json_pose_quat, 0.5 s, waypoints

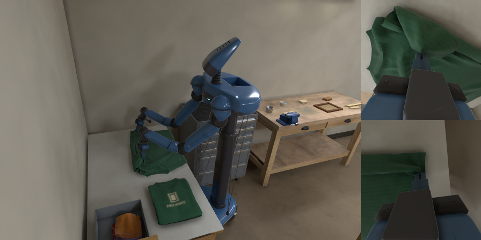R 570 -533 33, 34 -10 -93, 4 -99 12, 2. L 567 -50 76, 8 0 -100, 23 -97 2, 4. Base. Camera 685 1443 1206, -24 -85 -48, -97 25 3
{"right": {"position": [0.570, -0.533, 0.033], "rotation": [0.055, 0.983, 0.032, 0.172], "gripper": 0.002}, "left": {"position": [0.567, -0.050, 0.076], "rotation": [0.006, 0.992, 0.116, 0.039], "gripper": 0.004}, "base": [0.000, 0.000, 0.000]}

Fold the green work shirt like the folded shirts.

{"right": {"gripper": 0.003}, "left": {"position": [0.529, -0.050, 0.097], "rotation": [0.009, 0.993, 0.095, 0.076]}}
